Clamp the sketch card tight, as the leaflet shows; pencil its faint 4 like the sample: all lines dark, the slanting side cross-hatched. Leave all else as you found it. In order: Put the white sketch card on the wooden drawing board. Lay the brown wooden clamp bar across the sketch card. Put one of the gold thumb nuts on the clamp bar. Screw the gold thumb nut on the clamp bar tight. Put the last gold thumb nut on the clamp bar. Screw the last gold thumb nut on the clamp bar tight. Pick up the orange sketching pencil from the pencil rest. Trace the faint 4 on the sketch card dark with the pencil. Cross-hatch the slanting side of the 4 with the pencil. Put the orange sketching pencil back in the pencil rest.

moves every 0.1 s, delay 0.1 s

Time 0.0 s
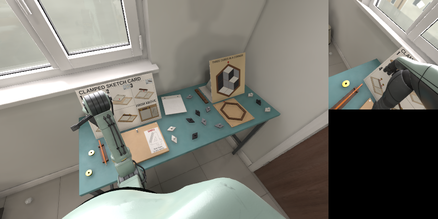C549 R419643351500600500431500572115t519487648i527625649m505626650r484626645e466656288 E456550

hold
B495500500
B484500500
B470500500
B460500500
B455500500
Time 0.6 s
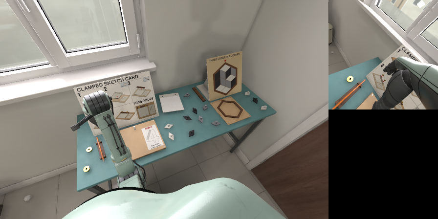C549 R419644350500600500431500572115t519487648i527625649m505626650r484626645e465656289 E456550

B456500500
B464500501
B476500501
hold
hold
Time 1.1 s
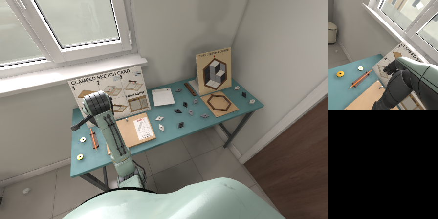C549 R418643351500600500431499572115t519487648i527625649m505626650r484626645e465656289 E456550

B500500500
E509500
E530501
E550501
E557501
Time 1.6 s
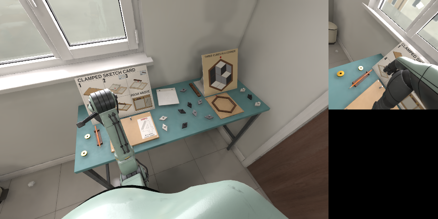C549 R427643356500600500436500577115t519487648i527625649m505626650r484626645e469656290 E460550

E542501
hold
hold
hold
hold
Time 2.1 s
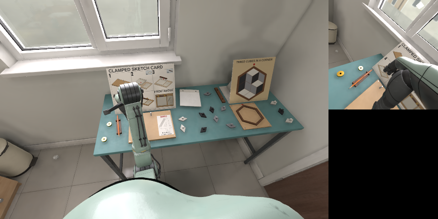C550 R449643367500600500451500587115t519487648i527625649m505626650r484626645e480656294 E470550

hold
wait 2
Rt500497499i500505498m500502499
Rt499487494i500518491m500510494r500505497
Rt498478488i500522486m500517489r500515491
Rt501475482i500525480m500524482r500525483
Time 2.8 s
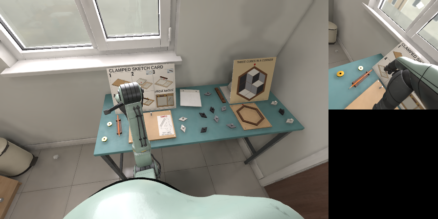C550 R450643367500600500451500587115t519479644i527634645m505632646r484629644e480656294 E470550

Rt498482485i500515485m500516486r500524481
Rt501492491i500509490m500509491r500514487
Rt500497495m500506494r500506493
Ri500501498
R498500498501499500500t500501500i500497502m500499501r500498502
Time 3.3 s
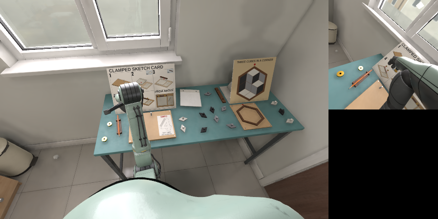C550 R450643367500600500451500587115t519457626i527655627m505654628r484655623e480656294 E470550

R486504487505488500500t501505504i500494505m500496505r500495505
R472508474510476500500t501505504i500495505
R465509468514472500500t500502502i500499501m500500499r500497503
R463510466515471501500t500508505i500496502m500497500
R462511465516472503500t500501501i500499501m500499502
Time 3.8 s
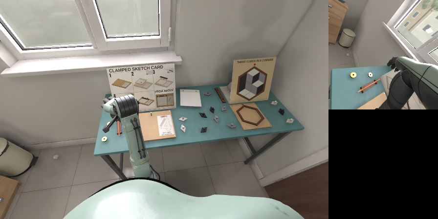C550 R437646356498599517424487564115t519461630i527650631m505651630r484651628e480661284 E470550

R462512465516473505500t500504502i500497502m500498502
R462512464517474506500t500498498i500501499m500500501
R462512464517476506500i500501499
R462513464517478507500t500498499
R462513465517480509500i500501500
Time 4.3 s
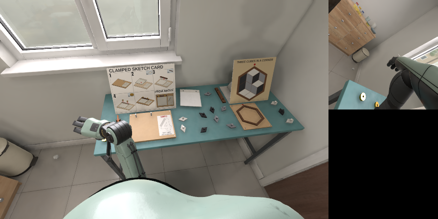C550 R415652338476588542406468513115t519464631i527649632m505650632r484650628e485668260 E470550

R462513465517483510500
R464513467516485510500
R477509479510491507500
R492504493
hold
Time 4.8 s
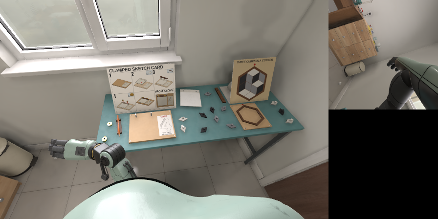C550 R397657324454571554412457480115t519463631i527649632m505650632r484650628e494669242 E470550

hold
hold
B500500498
B500500495
B500500491
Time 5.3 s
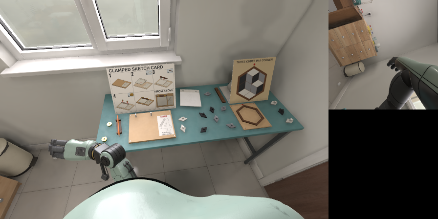C550 R397657324453571553412457480115t519463631i527649632m505650632r484650628e494669242 E470550

B500500487
B500500482
B500500479
B500500475
B500500472
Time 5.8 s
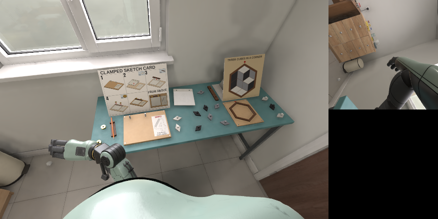C550 R397657323453571553412456480115t519463631i527649632m505650632r484650628e494669241 E470550

B500500468
B500500465
R501500501 B500500461
B500500458
B500500455
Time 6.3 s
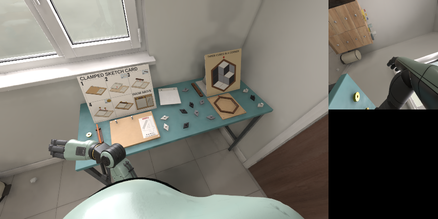C550 R397657324453571553412456480115t519463631i527649632m505650632r484650628e493669241 E470550

B500500452
B500500449
B500500446
B500500444
B500500442
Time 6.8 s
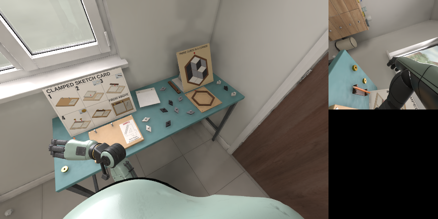C550 R397657324453571553412456480115t519463631i527649632m505650632r484650628e493669241 E470550

B500500440
B500500438
B500500436
B500500434
B500500433
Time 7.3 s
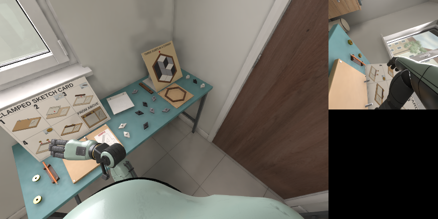C550 R397657324453571553412456480115t519463631i527649632m505650632r484650628e493669241 E470550

B500500432
B500500431
B500500430
B500500430
B500500429
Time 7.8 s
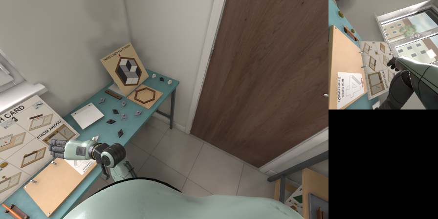C550 R397657324453571553412456480115t519463631i527649632m505650632r484650628e493669241 E470550

B500500429
B500500430
B500500430
B500500431
B500500431
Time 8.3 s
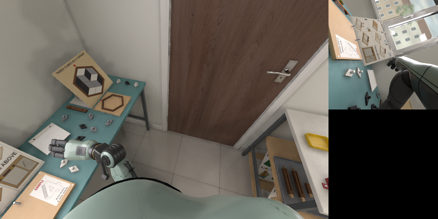C550 R397657324453571553412456480115t519463631i527649632m505650632r484650628e493669241 E470550

B500500433
B500500434
B500500435
B500500436
B500500438
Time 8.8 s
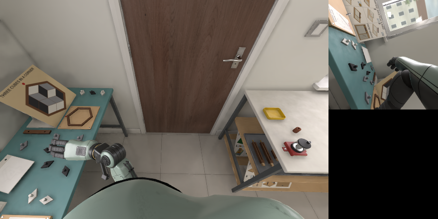C550 R397657324453571553412456480115t519463631i527649632m505650632r484650628e493669241 E470550

B500500441
B500500443
B500500446
B500500448
B500500451
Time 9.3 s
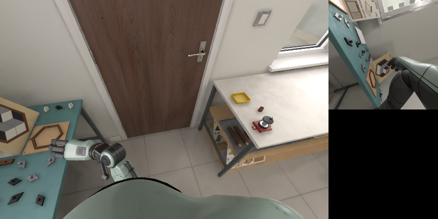C550 R397657324453571553412456480115t519463631i527649632m505650632r484650628e493669241 E470550

B500500454
B500500457
B500500460
B500500463
B500500466
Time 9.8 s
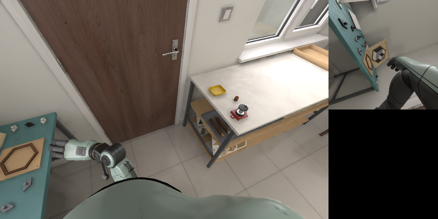C550 R397657324453571553412456480115t519463631i527649632m505650632r484650628e493669242 E470550

B500500470
B500500474
B500500478
R499500499 B500500481
B500500485
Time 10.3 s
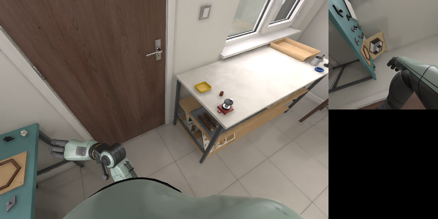C550 R397657324453571553412456480115t519463631i527649632m505650632r484650628e493669242 E470550

B500500489
B500500493
hold
B502500503
B507500511
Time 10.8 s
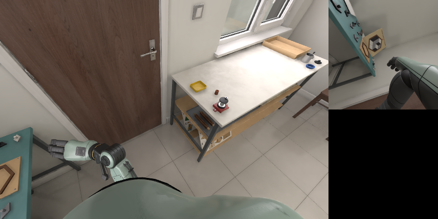C550 R397657324453571553412456480115t519463631i527649632m505650632r484650628e494669242 E470550

B514500520
B520501528
R499501500 B525501536
R499500499 B530501542
B535502548
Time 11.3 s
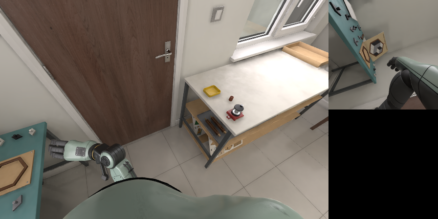C550 R397657323453571553412456480115t519463631i527649632m505650632r484650628e495669240 E470550

B539502555
B541502558
B543502561
R499500499 B545503563
B546503565
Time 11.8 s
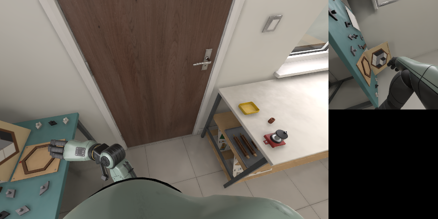C550 R397657323453571553412456480115t519463631i527649632m505650632r484650628e495669239 E470550

B546503563
B545503562
B542503559
B539502555
B536502550
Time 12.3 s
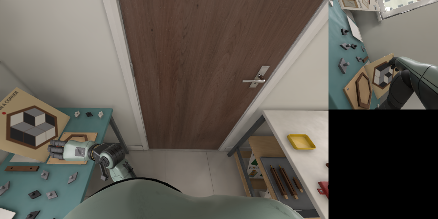C550 R397657323453571553412457480115t519463631i527649632m505650632r484650628e495669239 E470550

R501499500 B533502545
B528501538
B522501530
B516501523
R501499499 B510501515
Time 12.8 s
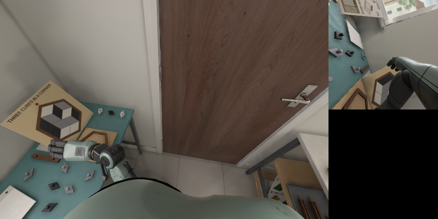C550 R397657323453571553412457480115t519463631i527649632m505650632r484650628e494669240 E470550

R501500500
hold
hold
hold
hold
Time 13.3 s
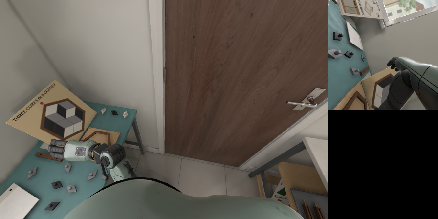C550 R397657323453570553412456480115t519463631i527649632m505650632r484650628e494669242 E470550

B500500500 E501500
E512500
E533499
E561498
E591498
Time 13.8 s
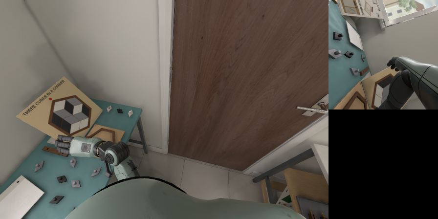C550 R405657331458571557411456487115t519463631i527649632m505650632r484650628e494669242 E475550

E617498
E639498
E654497
E661497
E661497
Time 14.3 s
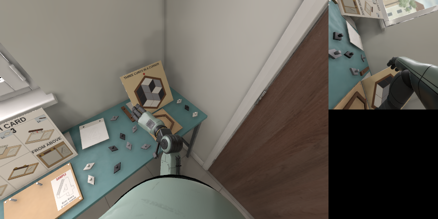C549 R489657368504571571424456548115t519463631i527649632m505650632r484650628e501670242 E515549

E654497
E639497
E618497
E591498
E559499
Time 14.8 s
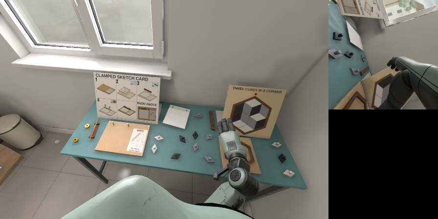C548 R587658335553571547479456588115t519463631i527649632m505650632r484650628e506670237 E559548

hold
hold
hold
hold
hold
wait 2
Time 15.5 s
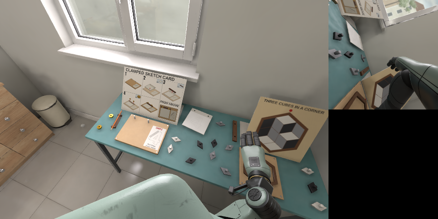C548 R601658320559571539493456590115t519463631i527649632m505650632r484650628e506670236 E568548

R488496520494492504500
R476493540488483508500
R473495547486480509500
R473500547486480509500
R472502547486479509500
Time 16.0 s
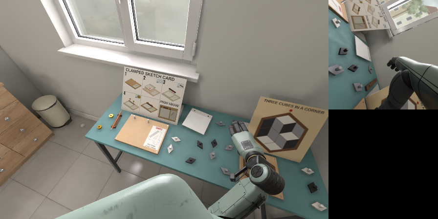C548 R591657337542582538475470592115t519463631i527649632m505650632r484650628e521669245 E568548

R471504547486478509500
R472507548486479508500
R472509548487479508500
R473510545487480507500
R475511542488481506500
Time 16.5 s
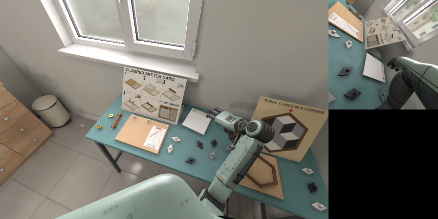C548 R574661362516595525443489581115t519463631i527649632m505650632r484650628e539660270 E568548

R477511539489483505500
R479512536490484505500
R480513533491485504500
R482514529492487503500
R484515525493489503500
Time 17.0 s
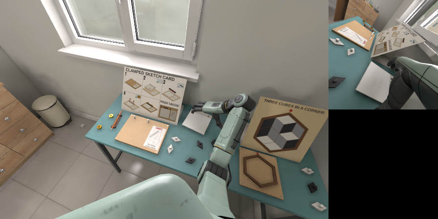C548 R562669382503600507421498561115t519463631i527649632m505650632r484650628e545645294 E568548

R487515521495491502500
R492514512498495501500
R497511504500498501500
hold
R500501500
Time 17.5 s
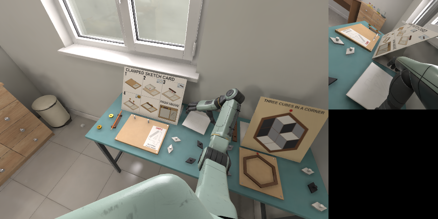C548 R557676389499600500414500552115t519463631i527649632m505650632r484650628e546637304 E568548

hold
R500500500
hold
hold
R494510503
R489521506
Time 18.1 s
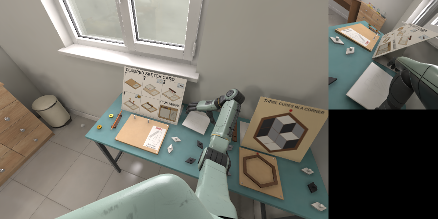C548 R557676389499600500415499552115t519463631i527649632m505650632r484650628e546637304 E568548

R491525504499500499500
R496522502
R499515500
R500508499
hold
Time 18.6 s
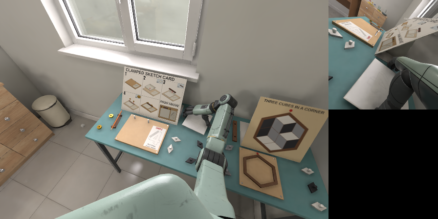C548 R554687391500600499415501552115t519463631i527649632m505650632r484650628e543638304 E568548

R500501500
Rt500501503i500499502m500499502r500498502
Rt500505506i500495505m500495505r500495505
Rt500508507i500492507m500492507r500492507
Rt500509507i500489508m500490508r500490508
